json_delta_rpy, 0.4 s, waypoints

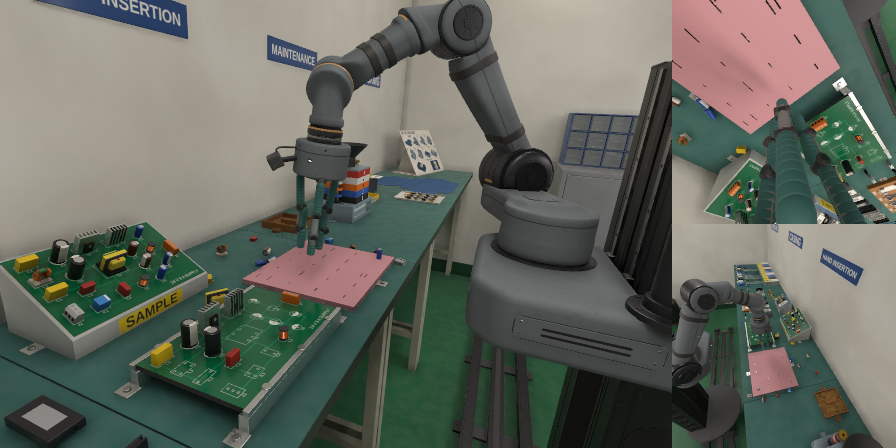R 460 36 103, 10 1 -100, -100 -1 -10, 26. Base. Camera 152 669 353, 36 -89 -28, -92 -39 5

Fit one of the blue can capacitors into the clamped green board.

{"arm": {"position": {"x": -47.0, "y": -134.6, "z": 0.0}, "rotation": {"roll": -0.1, "pitch": 3.2, "yaw": 0.1}, "grip": 0.17}, "base": {"forward": 0.1, "left": 0.0, "turn_left": 0.0}}
